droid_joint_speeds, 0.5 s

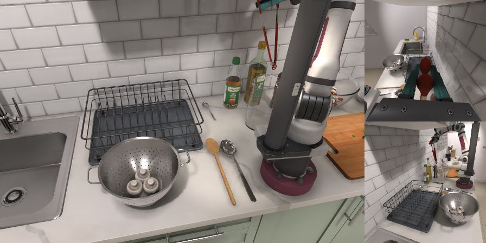R joints 26 16 86 7 142 18, 349 54 1365, -1 93 -36, 100 -2 -8, 30. Camera -530 392 1600, 78 -6 -63, -9 -100 -1

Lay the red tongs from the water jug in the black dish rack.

[-0.53, 0.41, -0.28, -0.05, -0.30, 0.32, 1.00]
